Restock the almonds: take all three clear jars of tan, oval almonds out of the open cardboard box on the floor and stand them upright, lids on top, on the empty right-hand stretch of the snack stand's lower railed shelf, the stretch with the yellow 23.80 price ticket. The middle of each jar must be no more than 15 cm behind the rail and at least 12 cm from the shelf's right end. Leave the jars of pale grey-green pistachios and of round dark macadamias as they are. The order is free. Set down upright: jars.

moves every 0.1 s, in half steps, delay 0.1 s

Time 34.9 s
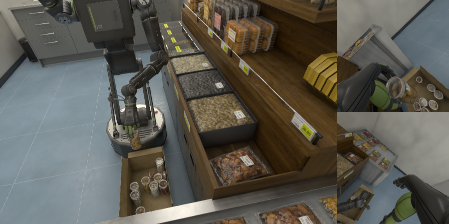C541 R426525469500600500518500402096t515488623i521606624m504606625r487607622l472604602e347496491 L436685428500600492497508600054t514488624i524419626m506418625r490457556l478458551e478630520

L568416476500498500500e554476485
L568416480500492500500e547476487
L568416482500486500500e539476488
L567416484500482500500e535476488
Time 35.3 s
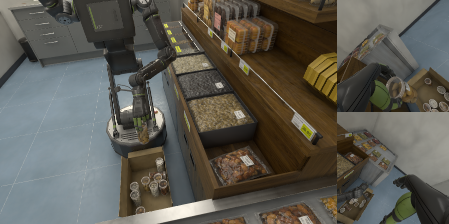C541 R426525469500600500518500402096t515488623i521606624m504606625r487607622l472604602e347497491 L452667423500600492493508599054t514488624i524419626m506418625r490457556l478458551e490624517

L569414485498480499500e531474487
L569416489499478497500e528474485
L569416489501476498500e525472482
L569416489500474500500e522472479
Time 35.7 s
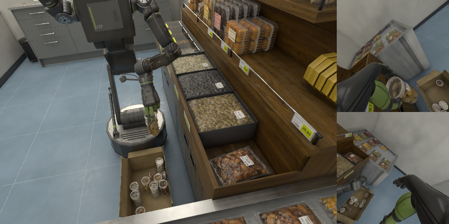C541 R426525469500600500518500402096t515488623i521606624m504606625r487607622l472604602e347496491 L467649420502600492477508597054t515488624i524419626m506418625r490457556l478458551e497619515

L569416489498472499500e520470478
L568416491500472500500
L568414491500472500500
L572416493500470500500
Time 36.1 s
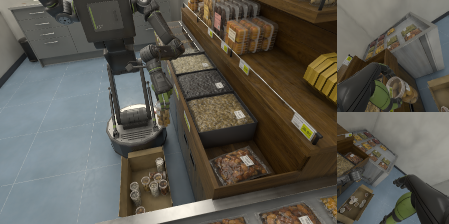C541 R426525469500600500518500402096t515488623i521606624m504606625r487607622l472604602e347497491 L483631417503600492458508590054t515488624i524419626m506418625r490457556l478458551e501613510

L573418495501468498500
L572420497501468498500
L573422502498468499500
L578424506498466499500
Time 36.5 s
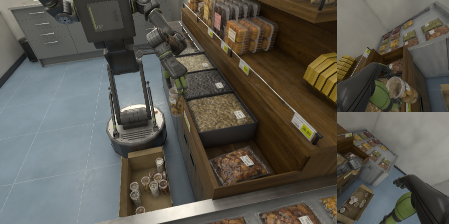C541 R426525469500600500518500402096t515488623i521606624m504606625r487607622l472604602e347496491 L500614416505600493437508578054t515488624i524419626m506418625r490457556l478458551e504604504

L581426509500466500500
L581430514500468500500
L584434517501468498500
L585438524501468498500
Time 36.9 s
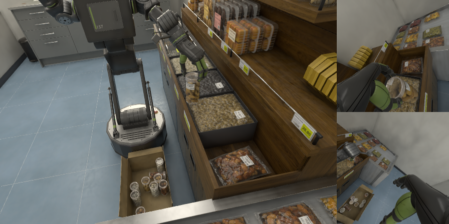C541 R426525469500600500518500402096t515488623i521606624m504606625r487607622l472604602e347496492 L521598418506600495418508557054t515488624i524419626m506418625r490457556l478458551e509592500

L587442531500470500500e528454501
L589452536500470500500e531458508
L588458543501470498500
L589462547501472498500
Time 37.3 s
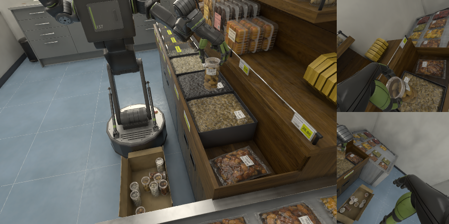C541 R426525469500600500518500402096t515488623i521606624m504606625r487607622l472604602e347496492 L539588425507600496408508538054t515488624i524419626m506418625r490457556l478458551e514585500

L587464546500474500500
L589468547500474500500
L591470546501476498500
L595474543501478498500
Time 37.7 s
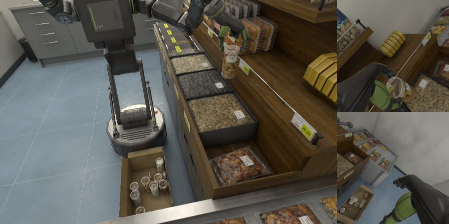C541 R426525469500600500518500402096t515488623i521606624m504606625r487607622l472604602e347496491 L560582435507600498402507519054t515488624i524419626m506418625r490457556l478458551e520578504

L596480539500480500500t504473495
L599486534498484499500
L596492528499488497500
L585500524501492498500
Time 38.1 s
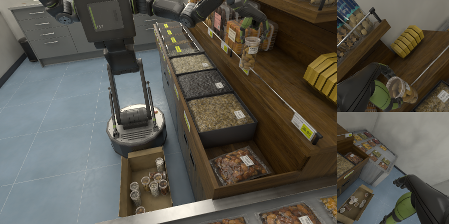C541 R426525469500600500518500402096t515488623i521606624m504606625r487607622l472604602e347496491 L585578443507600500400507504054t517488624i524419626m506418625r490457556l478458551e523566505

L570506518
L549520511t501473495m500513498
L527534507
L511538505
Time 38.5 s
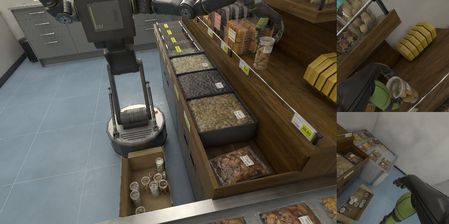C541 R426525469500600500518500402096t515488623i521606624m504606625r487607622l472604602e347497491 L597583446507600500400507503054t516488624i524419626m506418626r490457556l478458551e523560505

L501534503
L497528501
L497524503t500473495
L494518504
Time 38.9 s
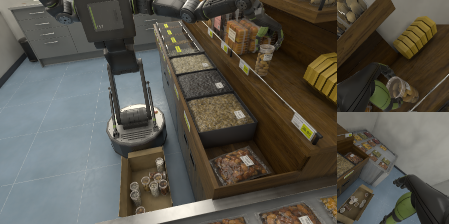C541 R426525469500600500518500402096t515488623i521606624m504606625r487607622l472604602e347497491 L598591446507600500400507503054t516488624i524419626m506418626r490457556l478458551e524565506

L497514503
L497512503
L495510502
L497504503
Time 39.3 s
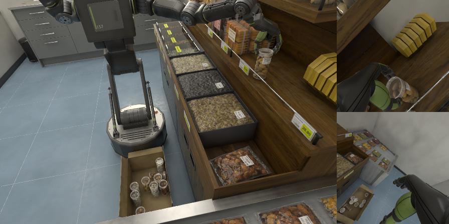C541 R426525469500600500518500402096t515488623i521606624m504606625r487607622l472604602e347497491 L598595446507600500400507503054t515488624i524419626m506418626r490457556l478458551e524567507

hold
hold
hold
hold
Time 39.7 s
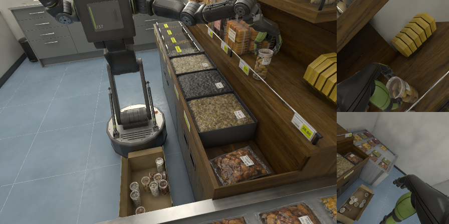C541 R426525469500600500518500402096t515488623i521606624m504606625r487607622l472604602e347496491 L598595446508600500400508503054t515488624i524419626m506418626r490457556l478458551e524568507

hold
hold
hold
hold
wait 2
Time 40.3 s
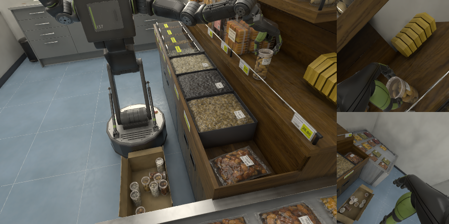C541 R426525469500600500518500402096t515488623i521606624m504606625r487607622l472604602e347497491 L598595446508600500400508503054t515488624i524419626m506418626r490457556l478458551e524568507

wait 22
Lt501479497i499510499m500510498
Lt500493500i500503500m500504500
Lt500501500i500499500m500499500
Lt500503500i500497500m500497500
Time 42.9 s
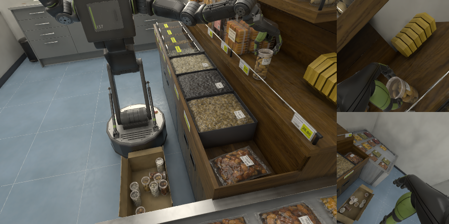C541 R426525469500600500518500402096t515488623i521606624m504606625r487607622l472604602e347497491 L598595446508600500400508503056t515489624i524418626m506418626r490457556l478458551e524568507

Lt500504500i500495500m500495500
Lt500510500i500489500m500490500r500502503l501502503
Lt500508500i500493500m500494500r500503504l501503505
Lt500504500i500497500r500501504l500501503
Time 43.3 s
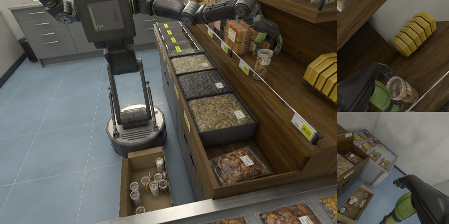C541 R426525469500600500518500402096t515488623i521606624m504606625r487607622l472604602e347497491 L598595446507600500400507503072t515497624i524410626m506410626r490458558l478459552e524568507

Lt500499500r500501506l500501505
hold
Lr500501505l501501504
Lr500500502
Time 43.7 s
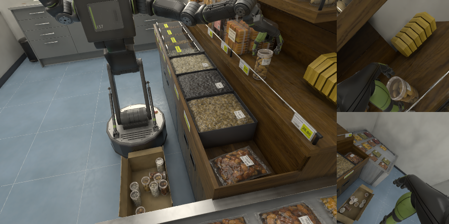C541 R426525469500600500518500402096t515488623i521606624m504606625r487607622l472604602e347497491 L598595446507600500400507503074t515498624i524409626m506409626r490460564l478461558e524568507

hold
Lr500500501
hold
L494496504
L493496506
L494496504
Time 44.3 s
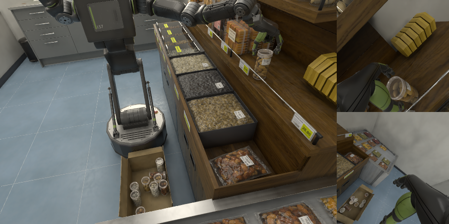C541 R426525469500600500518500402096t515488623i521606624m504606625r487607622l472604602e347497491 L598595446508600500400508503073t515498624i524409626m506409626r490460566l479461559e524568507

hold
hold
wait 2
L497480503
L497462503
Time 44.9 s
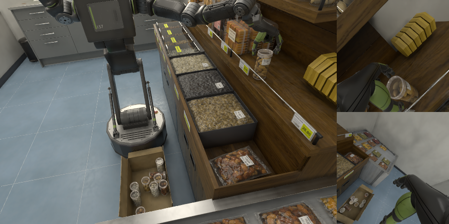C541 R426525469500600500518500402096t515488623i521606624m504606625r487607622l472604602e347497491 L598595446507600500400507503073t515497624i524409626m506409626r490460566l479461559e524569507

L488450502
L477450499
L452462491
L425478482e500528506
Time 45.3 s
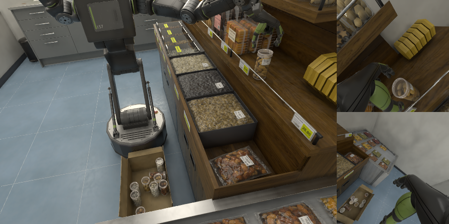C541 R426525469500600500518500402096t515488623i521606624m504606625r487607622l472604602e347497491 L594585446508600500400508503073t515497624i524409626m506409626r490460566l479461559e524565506

L406492477500502500500e497540503
L399500472500504500500
L400512466500512500500
L404522459500520500500
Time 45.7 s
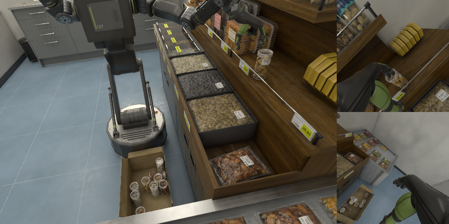C541 R426525469500600500518500402096t515488623i521606624m504606625r487607622l472604602e347496491 L574584440508600499401508506073t515497624i524409626m506409626r490460566l479461559e523573506

L411536453501524503500
L419546450501526503500
L423552449499528502500
L425554450500532500500
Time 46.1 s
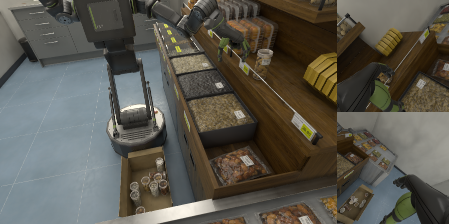C541 R426525469500600500518500402096t515488623i521606624m504606625r487607622l472604602e347496491 L553595427507600498404507527073t515497624i524409626m506409626r490460566l479461559e517584503

L425554456500534500500
L428556464499534502500
L430560471497534501500e489538511
L433560475498534499500
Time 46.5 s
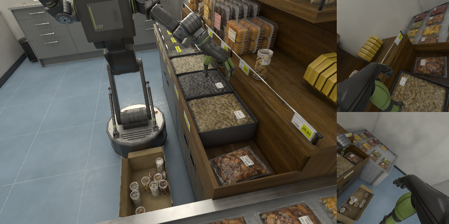C541 R426525469500600500518500402096t515488623i521606624m504606625r487607622l472604602e347496491 L539606419506600497413507548073t515497624i524409626m506409626r490460566l479461559e513591503

L435560480500534500500
L433562484499534502500
L436560487499534502500
L438560488500534500500
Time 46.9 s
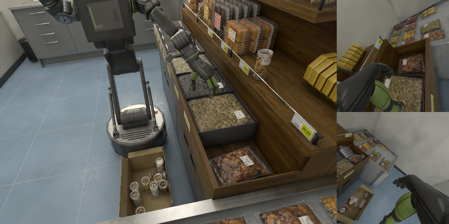C541 R426525469500600500518500402096t515488623i521606624m504606625r487607622l472604602e347496491 L525621414505600495428507569073t515497624i524409626m506409626r490460566l479461559e511599506

L437562490500534500500
L437562491499534502500
L438562494499534502500
L437564496500534500500
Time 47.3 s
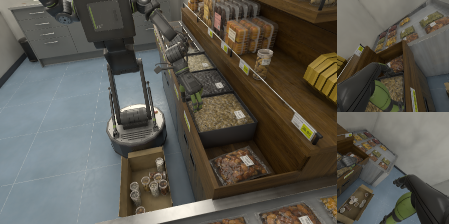C541 R426525469500600500518500402096t515488623i521606624m504606625r487607622l472604602e347496491 L511635412503600494449507585073t515497624i524409626m506409626r490460566l479461559e508606510

L434566499500536500500
L431568500499536502500e490522513
L429568504497534501500
L426568507500532500500
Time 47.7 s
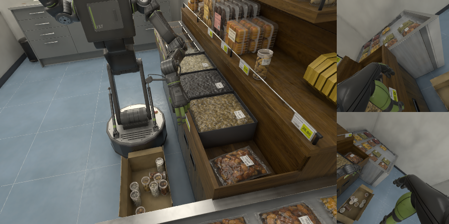C541 R426525469500600500518500402096t515488623i521606624m504606625r487607622l472604602e347496491 L496650411502600493473507596073t515497624i524409626m506409626r490460566l479461559e505612513

L423568510500532500500
L422568511500530500500
L420568517500528500500
L419564519499524502500
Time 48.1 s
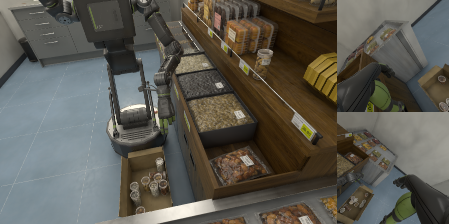C541 R426525469500600500518500402096t515488623i521606624m504606625r487607622l472604602e347496491 L479666413500600493497507600073t515497624i524409626m506409626r490460566l479461559e500617515

L419564525499520502500
L420562528500514500500
L417562529
L416560531500502500500
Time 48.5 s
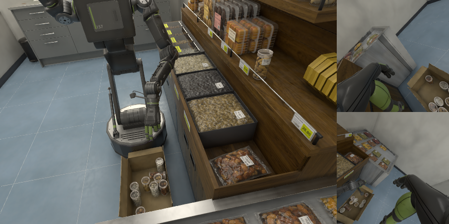C541 R426525469500600500518500402096t515488623i521606624m504606625r487607622l472604602e347496491 L461681418499600493510507599073t515497624i524409626m506409626r490460566l479461559e493623517

L417556535
L416556537
L421550535
L427546535
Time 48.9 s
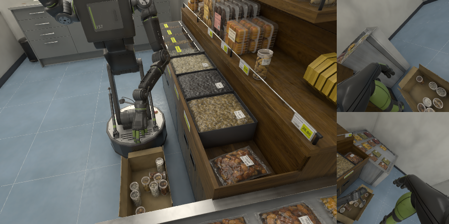C541 R426525469500600500518500402096t515488623i521606624m504606625r487607622l472604602e347496491 L441695426498600493510507599073t515497624i524409626m506409626r490460566l479461559e477630521

L442538530
L456526523498502499500
L477514514
L494502504500500500500
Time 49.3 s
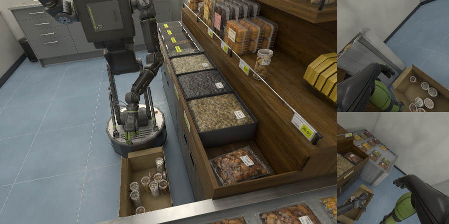C541 R426525469500600500518500402096t515488623i521606624m504606625r487607622l472604602e347496491 L431701431499600493511508599073t515497624i524409626m506409626r490460566l479461559e470633524

hold
hold
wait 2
L502498501
L504500502
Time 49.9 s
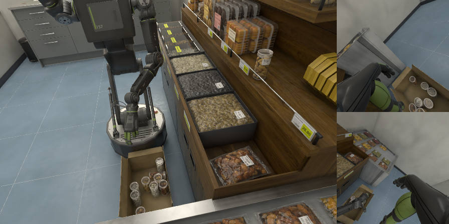C541 R426525469500600500518500402096t515488623i521606624m504606625r487607622l472604602e347496491 L431701431498600493511507599073t515497624i524409626m506409626r490460566l479461559e470633523

hold
L502498501
hold
hold
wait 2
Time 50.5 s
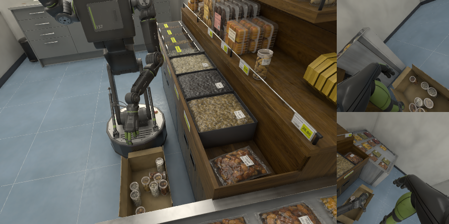C541 R426525469500600500518500402096t515488623i521606624m504606625r487607622l472604602e347496491 L432701431498600493511507599073t515497624i524409626m506409626r490460566l479461559e470633523

R499504502 L499504502e504502495
R499510502e500512500 L499510502e504510495
R499518502e500520500 L500516500e501518498
R500522504e500526500 L500522500e500526500
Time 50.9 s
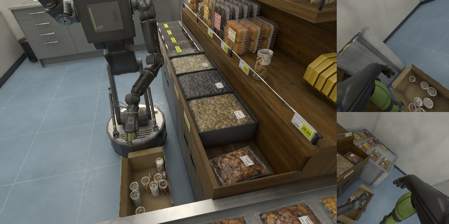C541 R426527469500600500518500402096t515488623i521606624m504606625r487607622l472604602e347498491 L431703431498600493511507599073t515497624i524409626m506409626r490460566l479461559e471634523

R500528504e500532500 L499528502e500532500
R499534502e500538500 L499534502e500536500
R499542502e499542497 L500540500e499540497
R499546502e499544497 L500546500e497540497
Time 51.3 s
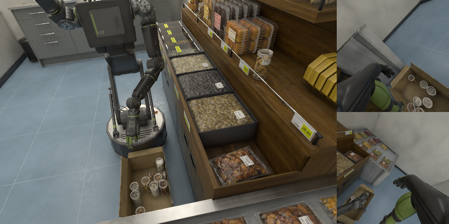C541 R426535469500600500518500402096t515488623i521606624m504606625r487607622l472604602e347507491 L431712431498600493511507599073t515497624i524409626m506409626r490460566l479461559e470643523

R499548502e499544497 L499548502e494540498
R499542502e498540499 L499540502e498540499
R499538502e500540500 L499538502e498540499
R499536502e500540500 L500538500e498540499
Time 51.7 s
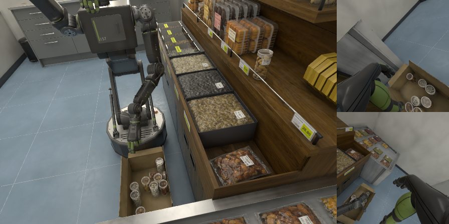C541 R426545469500600500518500402096t515488623i521606624m504606625r487607622l472604602e347514491 L431721431498600493511507599073t515497624i524409626m506409626r490460566l479461559e470649522

R499538502e500540500 L500538500e500540500
R499538502e500540500 L500536500e500540500
R500536504e500540500 L499534502e502540501
R500536504e500540500 L499538502e500540500
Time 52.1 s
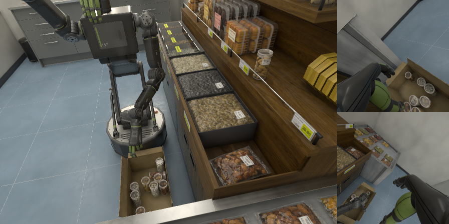C541 R426553469500600500518500402096t515488623i521606624m504606625r487607622l472604602e347523491 L431730431498600493511507599073t515497624i524409626m506409626r490460566l479461559e470658522

R499536502e500540500 L501538503e500540500
R499540502e500540500 L500538500e500540500
R499538502e500540500 L500538500e500540500
R499536502e500540500 L500536500e500540500
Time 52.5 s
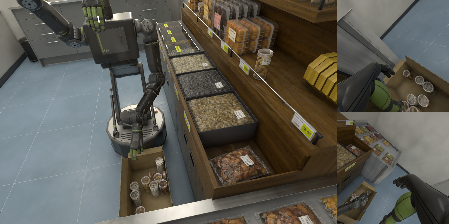C541 R426563469500600500518500402096t515488623i521606624m504606625r487607622l472604602e347534491 L431740431498600493511507599073t515497624i524409626m506409626r490460566l479461559e470669522

R501540503e500540500 L499538502e500540500
R501540503e500540500 L499538502e500540500
R499538502e500540500 L500538500e500540500
R499536502e500540500 L500536500e500540500
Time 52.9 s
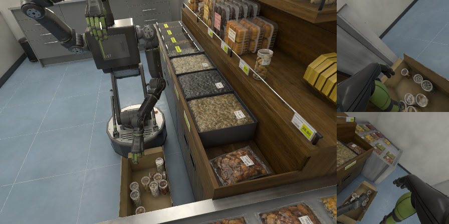C541 R426571469500600500518500402096t515488623i521606624m504606625r487607622l472604602e347541491 L431748431498600493511507599073t515497624i524409626m506409626r490460566l479461559e470676522

R499536502e500540500 L500536500e500540500
R499536502e500540500 L500536500e502540501
R499540502e500540500 L499540502e500540500
R500540500e500540500 L499540502e500540500
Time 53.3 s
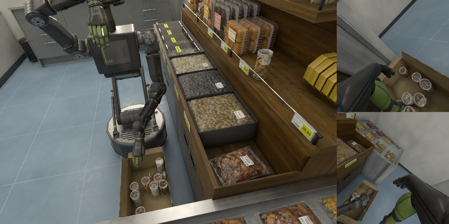C541 R426581469500600500518500402096t515488623i521606624m504606625r487607622l472604602e347552491 L431758431498600493511507599073t515497624i524409626m506409626r490460566l479461559e470687522

R500536500e500540500 L500536500e500540500
R499536502e502540501 L500536500e500540500
R501540503e500540500 L502538501e500540500
R501538503e500540500 L502538501e500540500
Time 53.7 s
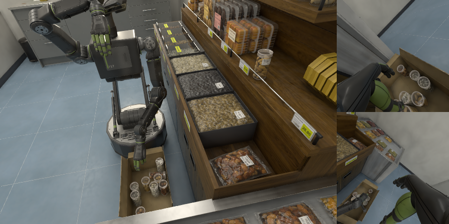C541 R426589469500600500518500402096t515488623i521606624m504606625r487607622l472604602e347558491 L431766431498600493511507599073t515497624i524409626m506409626r490460566l479461559e470694522

R500538500e500540500 L500538500e500540500
R500540500e500540500 L499540502e498540499
R499538502e499538502 L500538500e500540500
R499536502e499540502 L500536500e500540500
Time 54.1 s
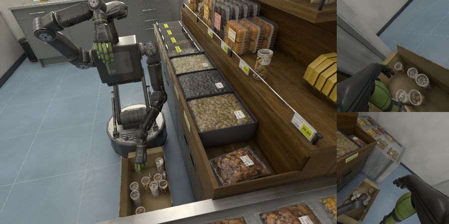C541 R426599469500600500518500402096t515488623i521606624m504606625r487607622l472604602e347569491 L432776431498600493511507599073t515497624i524409626m506409626r490460566l479461559e470705523

R499538502e500542500 L500538500e500540500
R500538500e500540500 L500538500e500540500
R500538500e500540500 L500538500e500540500
R500538500e500540500 L498536499e500540500
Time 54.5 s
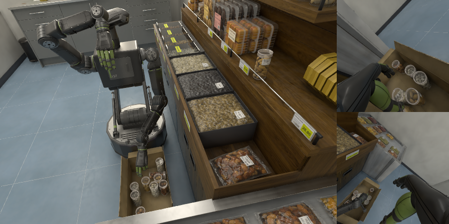C541 R426608469500600500518500402096t515488623i521606624m504606625r487607622l472604602e347578491 L432784431498600493511507599073t515497624i524409626m506409626r490460566l479461559e470714523

R499538502e500540500 L500538500e500540500
R499540502e500540500 L500540500e500540500
R500538500e500540500 L500538500e500540500
R500536500e502540501 L499536502e502540501
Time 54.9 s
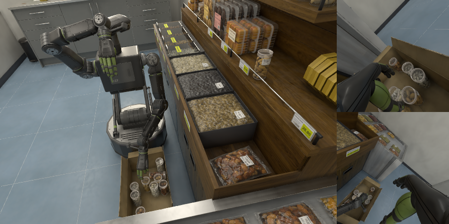C541 R426615469500600500518500402096t515488623i521606624m504606625r487607622l472604602e347585491 L432792431498600493511507599073t515497624i524409626m506409626r490460566l479461559e470720522

R500530500e501538503 L499530502e504540502
R499524502e503534503 L500526500e506538502
R499518502e501526503 L500518500e502528501
R502512501e502514501 L500510500e500514500
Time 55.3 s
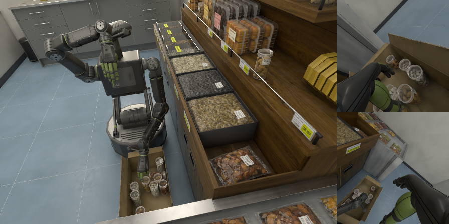C541 R426622469500600500518500402096t515488623i521606624m504606625r487607622l472604602e347595491 L431799431498600493511507599073t515497624i524409626m506409626r490460566l479461559e471731523

L502506501e500504500
hold
L500500500
hold
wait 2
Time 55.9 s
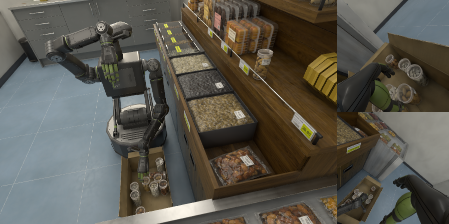C541 R426623469500600500518500402096t515488623i521606624m504606625r487607622l472604602e347595491 L431800431498600493511507599073t515497624i524409626m506409626r490460566l479461559e471731523

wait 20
L501526498501500498500
L503550497
L501552498
L501542498
